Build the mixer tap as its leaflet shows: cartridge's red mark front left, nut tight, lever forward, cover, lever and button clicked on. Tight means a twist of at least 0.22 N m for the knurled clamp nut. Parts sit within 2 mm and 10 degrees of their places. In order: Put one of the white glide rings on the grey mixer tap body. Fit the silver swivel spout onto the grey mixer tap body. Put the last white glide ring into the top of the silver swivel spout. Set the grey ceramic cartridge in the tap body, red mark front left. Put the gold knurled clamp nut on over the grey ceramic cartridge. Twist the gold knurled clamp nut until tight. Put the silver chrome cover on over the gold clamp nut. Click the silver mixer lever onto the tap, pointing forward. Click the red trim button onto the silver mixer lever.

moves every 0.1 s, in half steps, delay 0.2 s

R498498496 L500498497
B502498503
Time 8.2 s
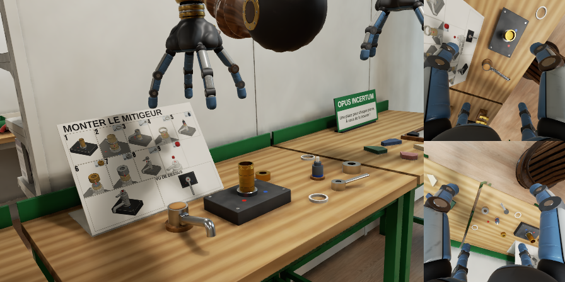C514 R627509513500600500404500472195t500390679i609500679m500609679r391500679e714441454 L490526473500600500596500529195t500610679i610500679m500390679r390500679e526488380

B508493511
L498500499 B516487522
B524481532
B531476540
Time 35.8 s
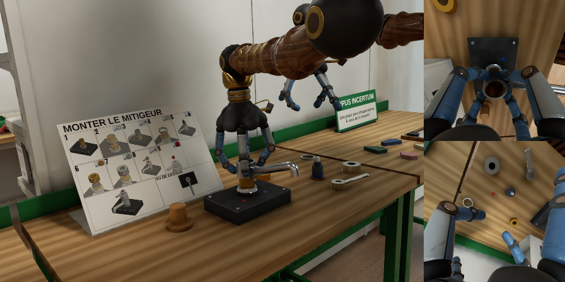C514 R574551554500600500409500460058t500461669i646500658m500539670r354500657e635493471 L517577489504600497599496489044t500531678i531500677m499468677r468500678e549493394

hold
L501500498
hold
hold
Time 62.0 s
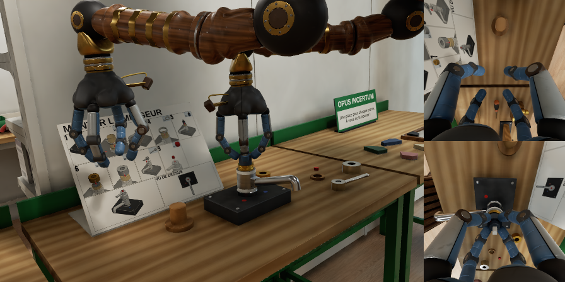C514 R517568488500600500509500600029t500476678i525500678m500525678r476500679e621488492 L441551447500600500599500489065t500543679i543500678m500458679r457500679e531490396

R503508500
R503508500
R503510500
hold
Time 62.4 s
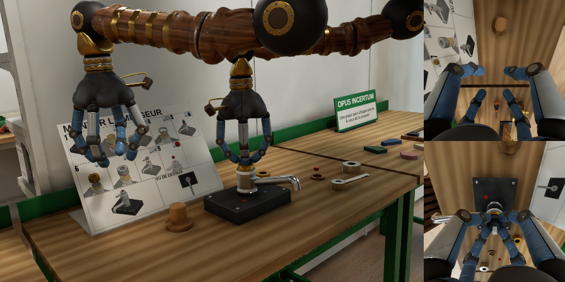C514 R517570488500600500509500600029t500476678i525500678m500525678r476500679e621488492 L441551447500600500599500489065t500543679i543500678m500458679r457500679e531490396

hold
R503500500t500512494i483500491m500482491
hold
R503500500500500500500m500483491
Rt500505498i492500497m500492497r508500497
R503502500t500499500i501500500m500501500r499500500
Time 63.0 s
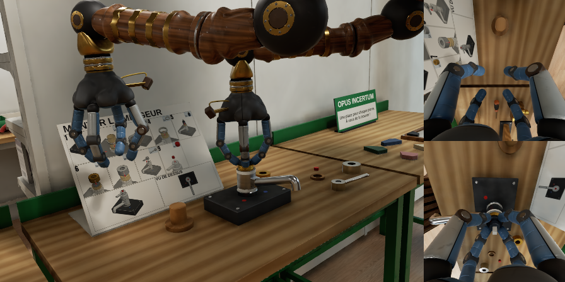C514 R517571488500600500509500600029t500477678i525500678m500525678r476500679e620488491 L441551447500600500599500489065t500543679i543500678m500458679r457500679e531490396

Rt500499500
Rt500498500i502500500m500502500r498500500
Rt500498500m500502500r498500500
R503498500t500496500i504500500m500504500r496500500
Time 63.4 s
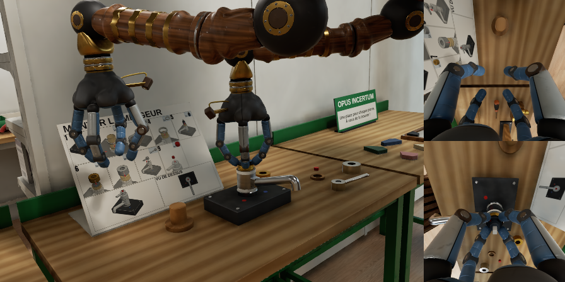C514 R517572488501600500509500600032t500475679i527500679m500527679r475500679e620488492 L441551447500600500599500489065t500543679i543500678m500458679r457500679e531490396

R503482500t500490500i509500500m500510500r488500500e498496512
R503458500t500486500i515500500m500514500r483500500
R505442504500498500500t500486500i513500500m500513500r485500500
R506438508500492500500i509500500r491500500
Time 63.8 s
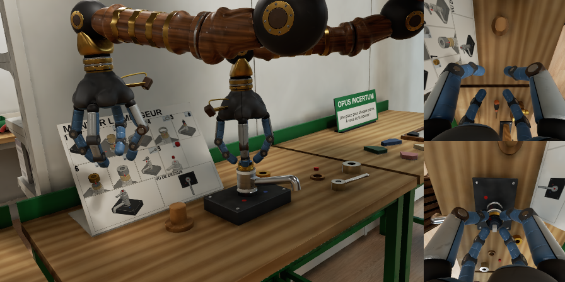C514 R517567488500600500509500600051t500465679i534500678m500535679r465500679e621488492 L440551447500600500599500489065t500543679i543500678m500458679r457500679e531490396

R511454525500478500500
R517478543500460500500e507492535
R522502558500448500500
R525516563498442499500
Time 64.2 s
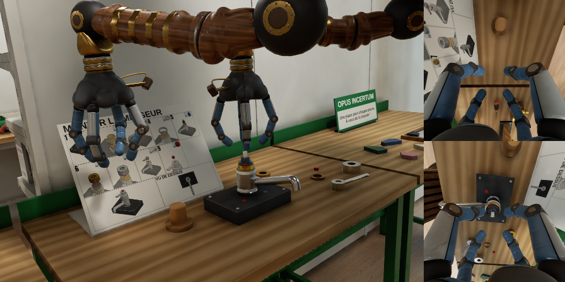C514 R518558493500600500491500600067t500456679i543500679m500543679r456500679e623488495 L441551447500600500599500489065t500543679i543500678m500458679r457500679e531490396

R527524564500440497500
R527530564501440498500e513482556
R526534566500440500500e515478560
R524536565499442502500e512478557
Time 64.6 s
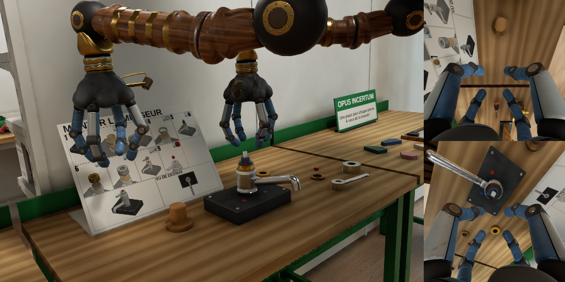C514 R523563508500600501448500585068t500456679i543500679m500543679r456500679e627485504 L441551448500600500599500489065t500543679i543500678m500458679r457500679e531490396

R525540563500442500500e508476556
R525542563500440500500
R525546563498440499500
R524550565498440499500
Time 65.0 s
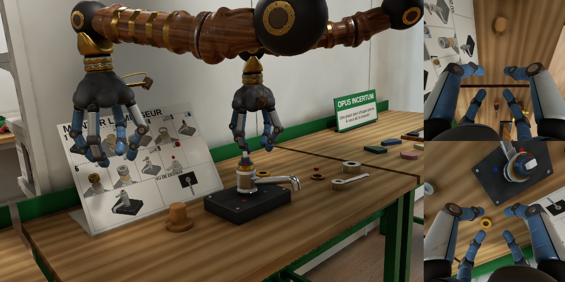C514 R528571520500600501418500558068t500456679i543500679m500543679r456500679e630482514 L441551447500600500599500489065t500543679i543500678m500458679r457500679e531490396

R524556562499442502500
R523560556499446502500
R517550543500460503500e481480526
R511534525502478501500e483488514
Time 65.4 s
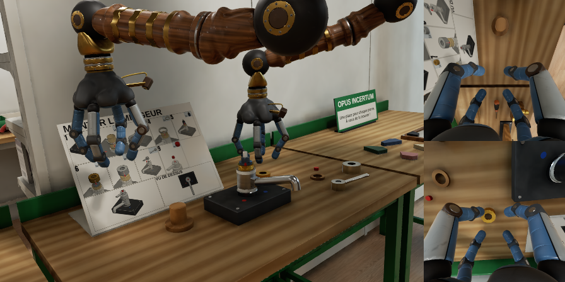C514 R533584534501600500401501516068t500456679i543500679m500543679r456500679e630476524 L441551448500600500599500489065t500543679i543500678m500458679r457500679e531490396

R506518508500492500500
R503506500500498500500
R501500498
hold
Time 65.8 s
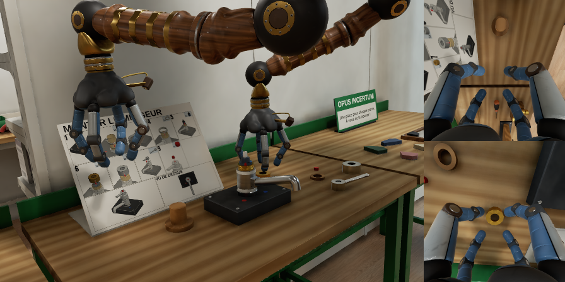C514 R534591539500600500400500500068t500456679i543500679m500543679r456500679e627474527 L441551448500600500599500489065t500543679i543500678m500458679r457500679e531490396

hold
R501512498
R501524498
R500530497
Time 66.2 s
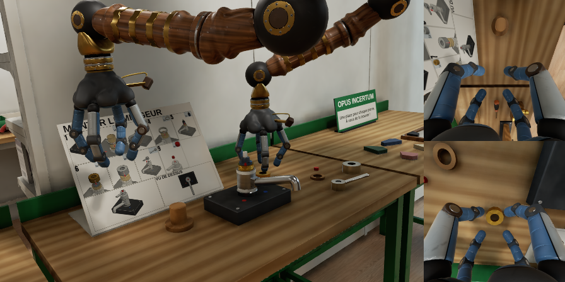C514 R534591539500600500400500500068t500456679i543500679m500543679r456500679e627474527 L441551448500600500599500489065t500543679i543500678m500458679r457500679e531490396

R501532496
R503528497
R503518500
R503508500
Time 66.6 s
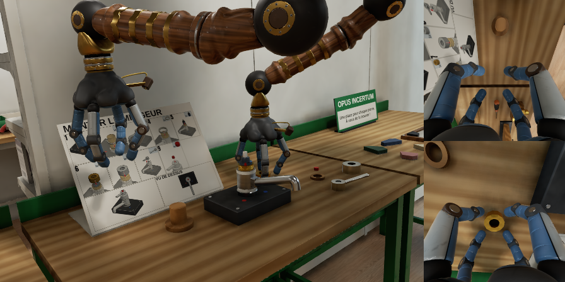C514 R534599539501600500400501500068t500456679i543500679m500543679r456500679e622474524 L441551448500600500599500489065t500543679i543500678m500458679r457500679e531490396

hold
hold
Rt500503500i498500500m500498500r503500500
Rt500505500i496500500m500495500r505500500
hold
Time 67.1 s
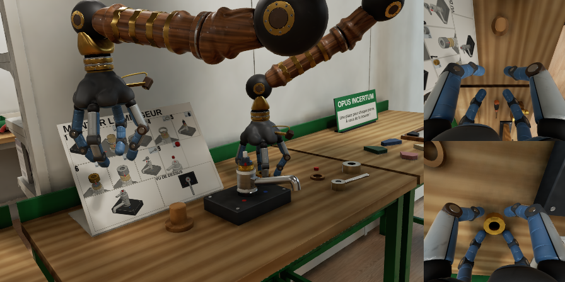C514 R534601539500600500400500500068t500456679i543500679m500543679r456500679e621475523 L441551448500600500599500489065t500543679i543500678m500458679r457500679e531490396

Rt500505500i496500500m500495500r505500500
Rt500505500i496500500m500495500r505500500
Rt500505500i496500500m500495500r505500500
Rt500505500i496500500m500495500r505500500
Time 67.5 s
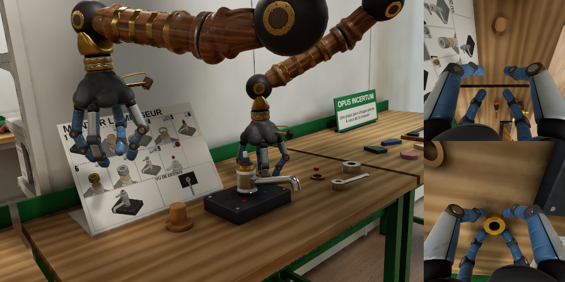C514 R534601539500600500400500500056t500462679i539500679m500538679r461500679e621475523 L441551448500600500599500489065t500543679i543500678m500458679r457500679e531490396

Rt500505500i496500500m500495500r505500500
Rt500505500i496500500m500495500r505500500
Rt500499500i496500500m500499500r505500500
Ri496500500m500500499r500500499
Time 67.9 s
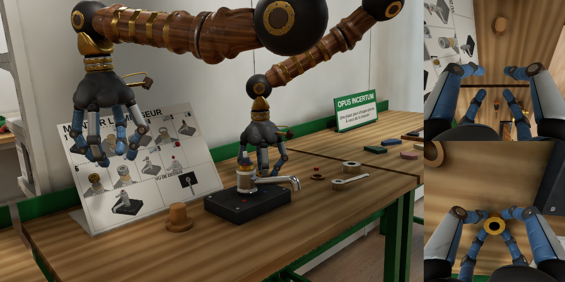C514 R534601539500600500400500500047t500467679i535500679m500534679r466500679e621475523 L441551448500600500599500489065t500543679i543500678m500458679r457500679e531490396

Rt500506498i495500498m500493497r507500497
R503496497t500515494i484500492m500481491r518500491
R502480491500494500500t500522490i473500485m500471485r529500485
R504460483500486500500t500522489i471500484m500468483r531500483
R505440463499470502500e536492522
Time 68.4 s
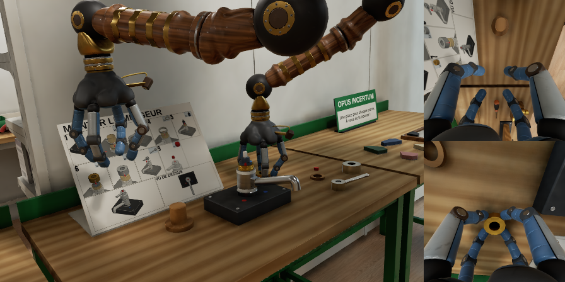C514 R534600539501600500400501500043t500469679i532500678m500532678r469500679e622475524 L441551448500600500599500489065t500543679i543500678m500458679r457500679e531490396

R508428441500454500500e535486530
R507428433500446500500e523480532
R501432430498442499500r530501483
R495438431498442499500
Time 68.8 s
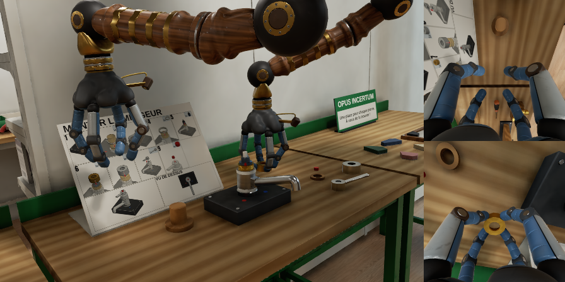C514 R535588531500600500402500478042t500470679i531500678m500531678r469500678e630474528 L441551448500600500599500489065t500543679i543500678m500458679r457500679e531490396

R488440433498442499500
R484442435498440499500
R482444435498440499500
R477448437498442499500
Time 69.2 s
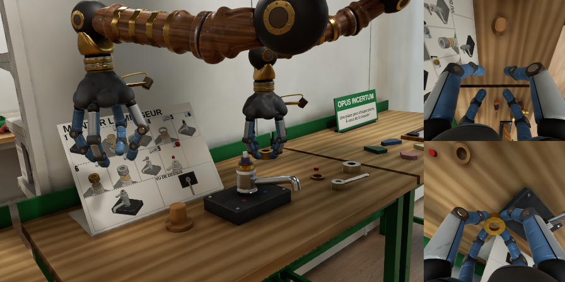C514 R533573515499600501425500434042t500470679i531500678m500531678r469500678e629467536 L441551448500600500599500489065t500543679i543500678m500458679r457500679e531490396

R472452440498442499500
R468456442498442499500e431464520
R464462444500442500500e426464514
R460472445500444500500t500521489i473499486m501469484e425468502
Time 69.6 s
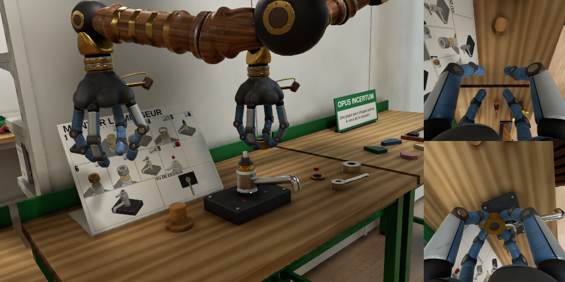C514 R529563503500600500457500410042t500470679i531500678m500531678r469500678e621462540 L441551448500600500599500489065t500543679i543500678m500458679r457500679e531490396

R460486451498450499500e430474493
R470510467500464500500
R481532479499478502500
R493536489499490502500
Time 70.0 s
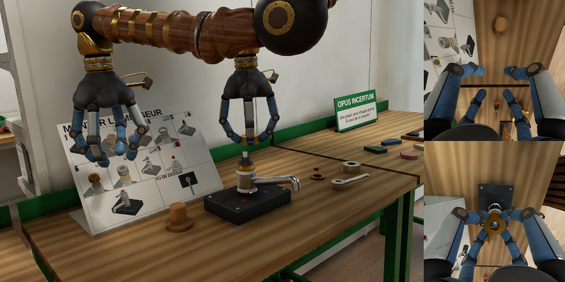C514 R520557491501600500498500400042t500470679i531500678m500531678r469500678e605454541 L441551448500600500599500489065t500543679i543500678m500458679r457500679e531490396

R501528498
R504516501
R504506501499500502500
hold
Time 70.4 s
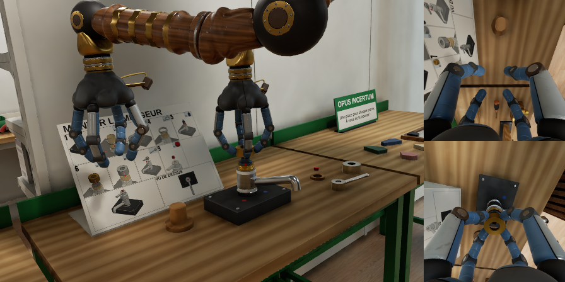C514 R517564488501600500508500400042t500470679i531500678m500531678r469500678e600456537 L440551447500600500599500489065t500543679i543500678m500458679r457500679e531490396

hold
hold
R501502498
R501506498
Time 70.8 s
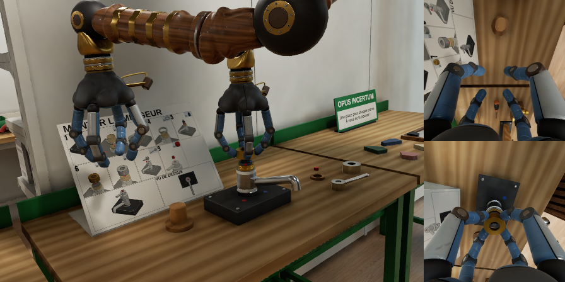C514 R517565488500600500509500400042t500470679i531500678m500531678r469500678e601456537 L441551447500600500599500489065t500543679i543500678m500458679r457500679e531490396

R503508500
R503508500
R503510500
R503510500i474500486m500469483r530502483
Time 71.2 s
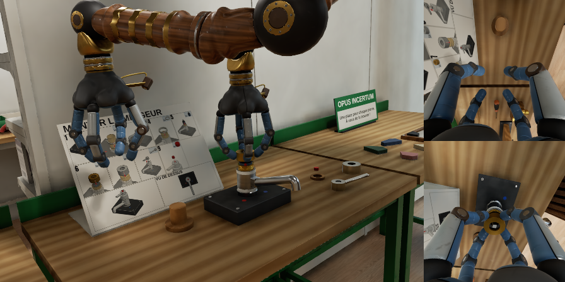C514 R517567488500600500508500400042t500470679i531500678m500531678r469500678e600457537 L441551447500600500599500489065t500543679i543500678m500458679r457500679e531490396

R503510500
R503508500
R503508500
R501510498
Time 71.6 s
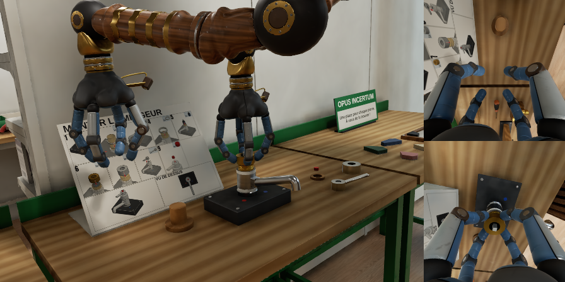C514 R517570488500600500508500400042t500470679i531500678m500531678r469500678e600458535 L441551447500600500599500489065t500543679i543500678m500458679r457500679e531490396

R501510498
R503506500
hold
hold
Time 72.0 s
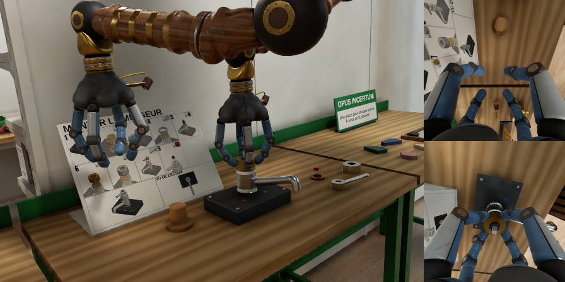C514 R517572488500600500508500400042t500470678i531500678m501531678r470500678e600459534 L441551447500600500599500489065t500543679i543500678m500458679r457500679e531490396

R503500500500524500500i476501488m499470484r528501485
R503500500500550500500t500519491i478501490m499472486r526501487
R503500500500574500500t500518491i480501491m499474487r524501488e523532475
R503500500500594500500t500517491i481501491m499475487r523501488
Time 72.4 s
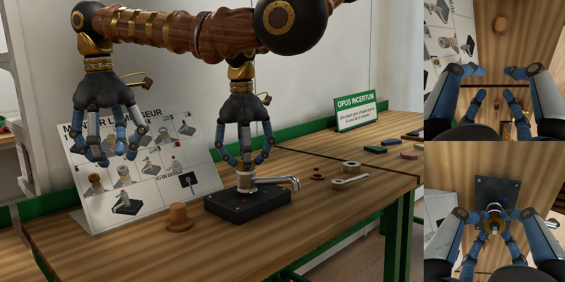C514 R517572488500600500496500400042t500470678i531500678m501532678r470501678e601460534 L441551447500600500599500489065t500543679i543500678m500458679r457500679e531490396

R501500498502604501500t500516492m499476488r522501489
R501500498502604501500i481501491
R501500498500604503500i482501492r521501490e528544451
R501500498502604501500t500515493m499477489
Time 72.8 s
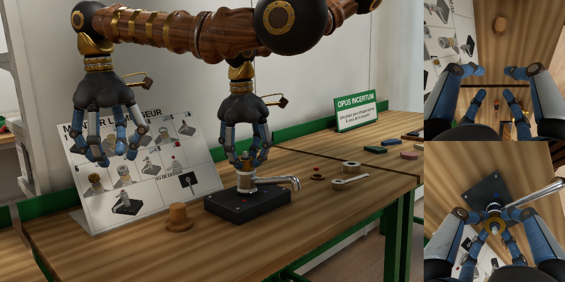C514 R517572488500600500424500435042t500470678i532500678m501532679r469501678e610472523 L441551447500600500599500489065t500543679i543500678m500458679r457500679e531490396

R500500500500604500500
R500500500500604500500
R500500500502604501500i482502492m498478489e516532440
R500500500503604503500
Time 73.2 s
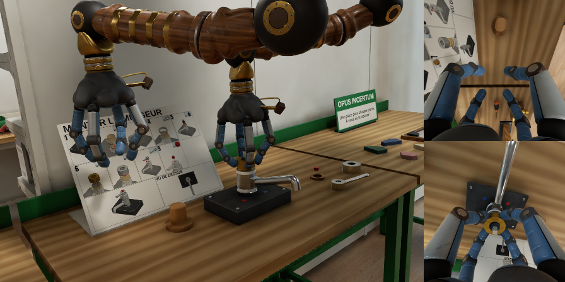C514 R517572488501600499400501509042t500470679i532500678m501531679r469500678e617481510 L441551447500600500599500489065t500543679i543500678m500458679r457500679e531490396

R500500500502604501500e509524442
R500500500502604501500
R500500500502604501500
R500500500502604501500e501512462
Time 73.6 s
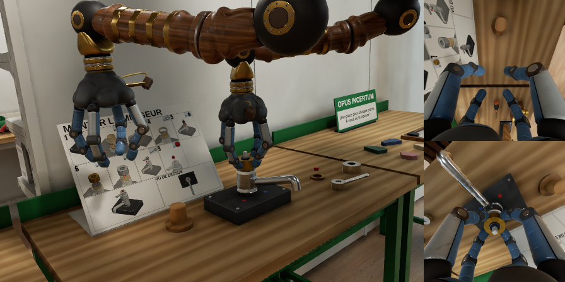C514 R517572488500600499430501571042t500470679i531500678m500531679r469500678e619485500 L441551447500600500599500489065t500543679i543500678m500458679r457500679e531490396

R500500500502604501500i484502492m500478489r521501490
R500500500502604501500
R500500500502602501500
R502500501502594501500
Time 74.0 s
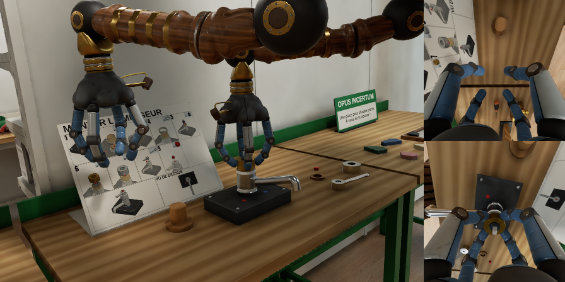C514 R517572488500600499502501600042t500470679i531500678m500532679r469500678e621488490 L441551447500600500599500489065t500543679i543500678m500458679r457500679e531490396

R502500501502560501500e497500497
R502500501502522501500
hold
hold
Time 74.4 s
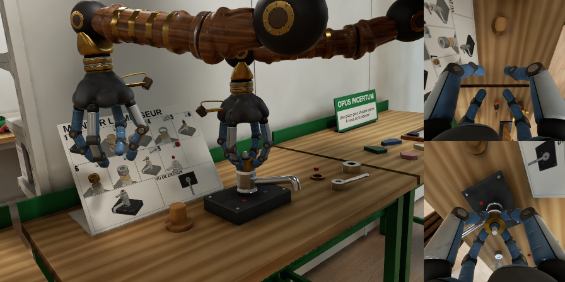C514 R517572488500600500556500583042t500470679i531500678m500532679r469500678e621490485 L440551447500600500599500489065t500543679i543500678m500458679r457500679e531490396

R503498500500500500500
hold
hold
hold
R502500501t500510495i489501496m500485493r514501494
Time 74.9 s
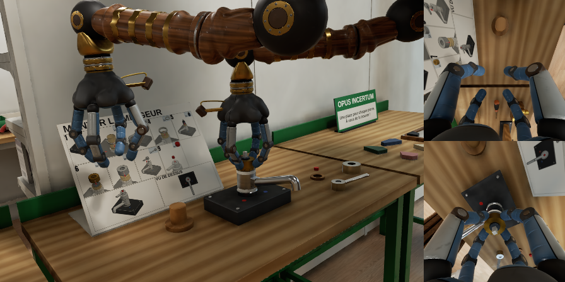C514 R517572488500600500556500583042t500470679i532500678m500532679r469500678e621490485 L440551447500600500599500489065t500543679i543500678m500458679r457500679e531490396

R502500501500498500500t500502499i497500499m500496499r503500499
R502500501500496500500t500499500i501500500m500501500r499500500
R502500501500496500500t500499500i502500500m500501500r499500500
R502500501502494501500t500498500i502500500m501502500r499500500
R502500501502484501500t500498500i503500500m501502500r498500500
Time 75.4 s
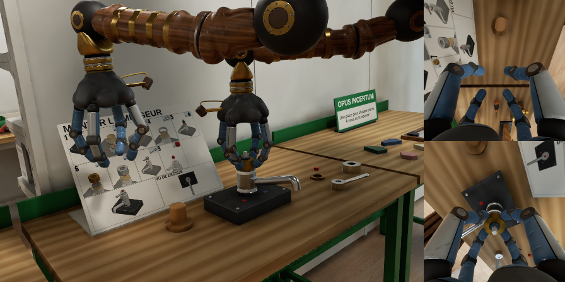C514 R517572488500600500555500584046t500468679i533501678m499533679r467500679e620489486 L441551447500600500599500489065t500543679i543500678m500458679r457500679e531490396

R503500500500452500500t500494500i505500500m501505500r495500499
R504500498500418500500m500504500r495501499
R503498500500402500500e497492531
R504498501500400500500
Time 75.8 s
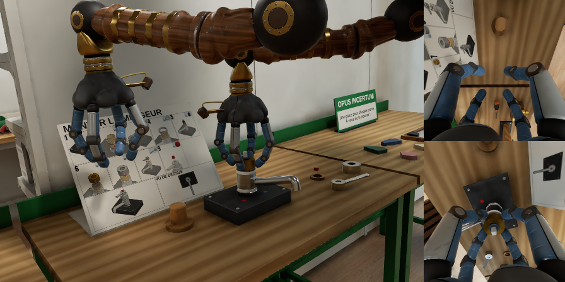C514 R517573488500600500521500598055t500463679i537501678m500537679r463500678e621489487 L440551447500600500599500489065t500543679i543500678m500458679r457500679e531490396

R504498501500400500500r500500501e494488545
R503498500498398499500
R503498503498396499500
R503500500498396499500e487476559
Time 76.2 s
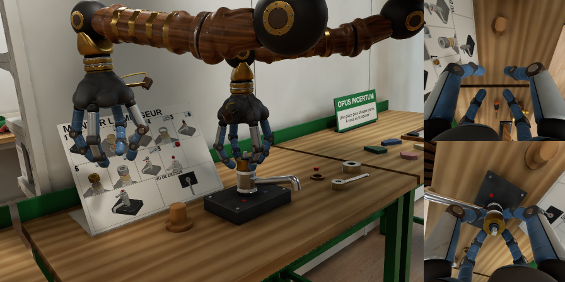C514 R517572488500600501446499584057t500462679i538501678m500538679r461500679e620487496 L441551447500600500599500489065t500543679i543500678m500458679r457500679e531490396

R503498500500396500500
R504498501498396499500e480468567
R503498500498396499500
R503498503498396499500e470460566
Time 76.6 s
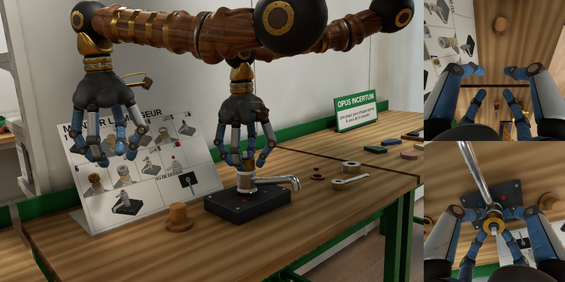C514 R517573488500600501404499528057t500462679i538501678m500538679r461500679e618483505 L440551447500600500599500489065t500543679i543500678m500458679r457500679e531490396

R503498500498396499500
R502496501497396500500
R503496500497396500500e464450556
R503498500498396499500
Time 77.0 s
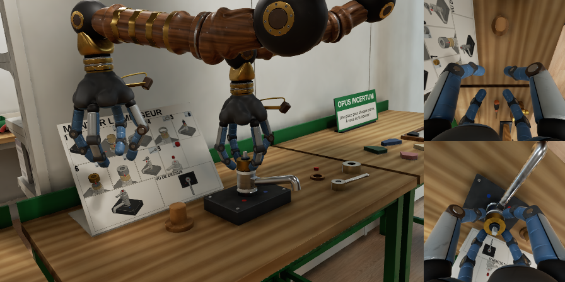C514 R517573488500600501419500441057t500462679i538501678m500538679r461500679e611473522 L441551447500600500599500489065t500543679i543500678m500458679r457500679e531490396

R503498500500396500500
R503498500500396500500
R502498501498396499500e454448537
R502498501498396499500
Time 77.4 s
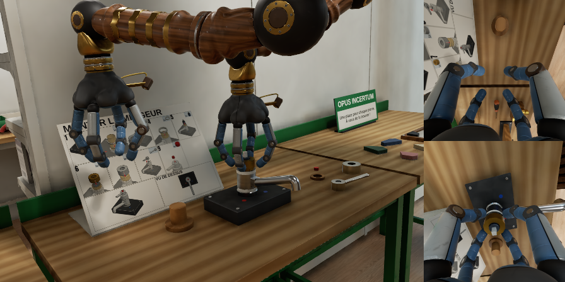C514 R517573488499600501487501401057t500462679i538501678m500538679r461500679e603462532 L441551447500600500599500489065t500543679i543500678m500458679r457500679e531490396

R503496500498396499500
R503496500500398500500
R503498500500398500500e453448515
R503498500498398499500
